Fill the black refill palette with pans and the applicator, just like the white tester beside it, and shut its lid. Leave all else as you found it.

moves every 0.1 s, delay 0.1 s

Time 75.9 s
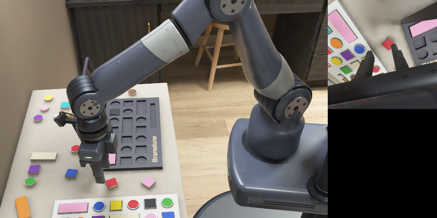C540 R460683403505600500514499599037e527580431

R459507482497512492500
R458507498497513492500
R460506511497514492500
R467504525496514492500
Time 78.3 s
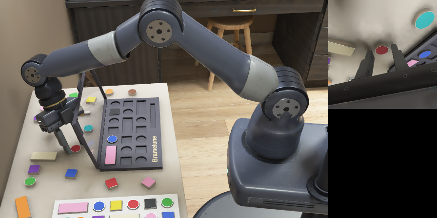C540 R438695438531591472567500574037e497607451

R501500500
R501499500500500500485
hold
R501499501
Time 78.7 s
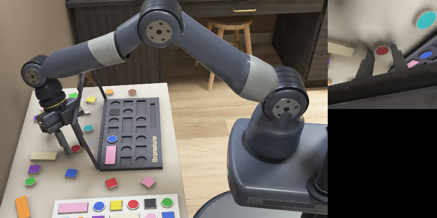C540 R438695437531591472567500574031e497607451

hold
R501499501
R499493502500500500495
R496487505
R494486509499501500500
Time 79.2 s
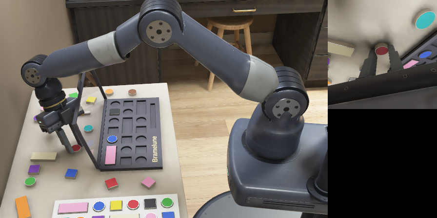C540 R438694438531591472567499574026e497607451

R493487515499503500500
R488486528499507499500
R484485540498510499500
R484489547498513499500
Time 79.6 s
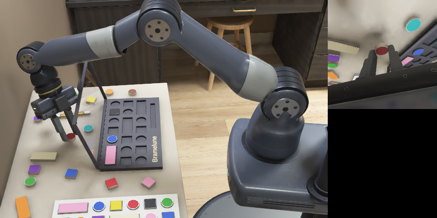C540 R434688445530590470571500570026e496609456

R487493550498514499500
R490498552499516499500
R493501553499517499500
R497502549499517500500
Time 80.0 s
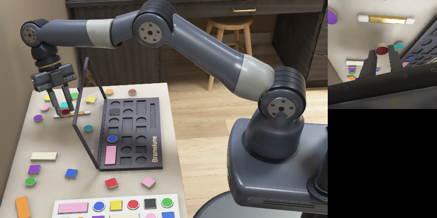C540 R427685467524589461585500553026e494617469

R500503545500518500500
R504503539500518500500
R506503535500519500500
R509501529501519500500
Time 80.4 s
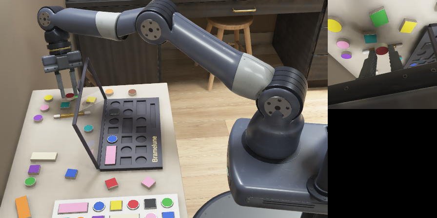C540 R427687487513588455596500529026e496621481

R512499524502519500500
R514498519502518501500
R515497516501518501500
R517495513501518500500
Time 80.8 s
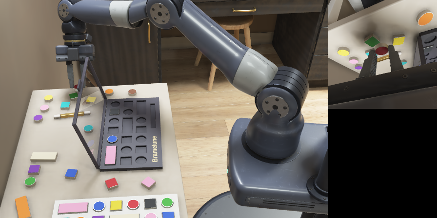C540 R431687498500589454600500500026e503613486

R518494510502518499500
R519494506502518499500
R520494503501519500500
R521494501501519500500
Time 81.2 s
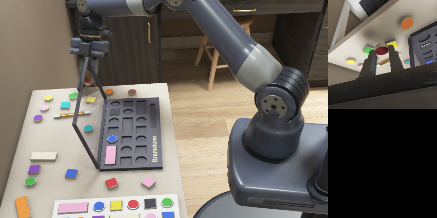C540 R438685503488590458596500473026e512601486

R521494499501518499500
R522494497501518499500
R521495494501518499500
R521497491501518499500
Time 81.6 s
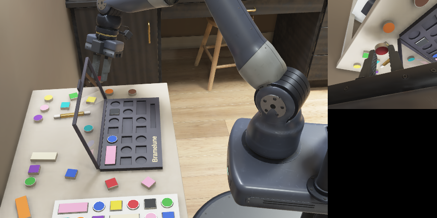C540 R447683503477591464584500446026e522589483

R519498488501518499500
R518499485501518500500
R516501482501518500500
R513503479500518499500
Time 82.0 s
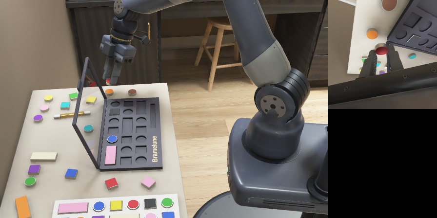C540 R456682498469591473566501425026e532580476

R511504476500518500500
R508505472500518500500
R505506470499518500500
R502507468499518500500
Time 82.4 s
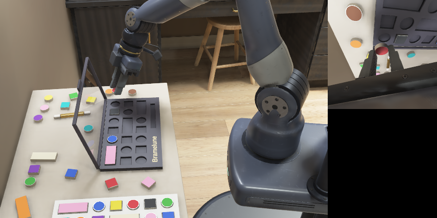C540 R460684487463591483542501409026e538575467

R501507466500518501500
R500507467500516501500
R499507471500514501500
R499506479499511500500
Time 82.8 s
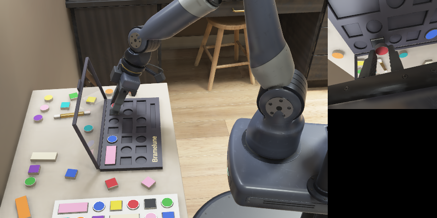C540 R461688473459591493517500402026e540572459

R499503486499507500500
R500502493500504501500
R501500498
R501499500500500500500
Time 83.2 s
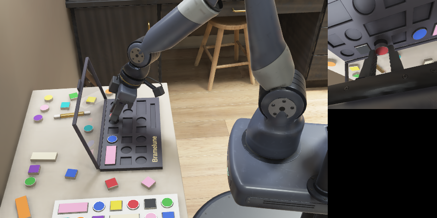C540 R461690466457590498505500400026e539572456

hold
R500500501
R498502501
R497505501
